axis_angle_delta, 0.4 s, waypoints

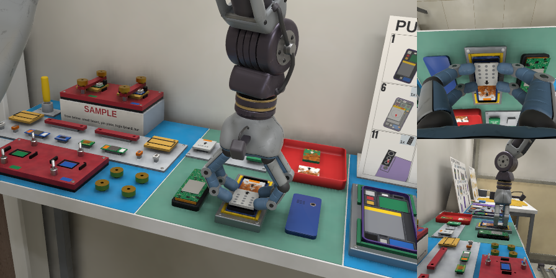R 729 -180 23, 0 0 -100, 0 100 0, 34, tips 19 -25 130, 18 25 130, -18 25 130, -18 -24 130. Camera 141 -288 391, 87 26 -41, 31 -95 6

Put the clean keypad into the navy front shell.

position: 0.0 0.0 -0.4; rotation: 0.07 0.24 0.97 0.5; gripper: 2.0; thumb: 0.0 0.2 -0.1; index: 0.0 -0.5 -0.2; middle: 0.0 -0.5 -0.1; ring: 0.0 0.6 -0.2
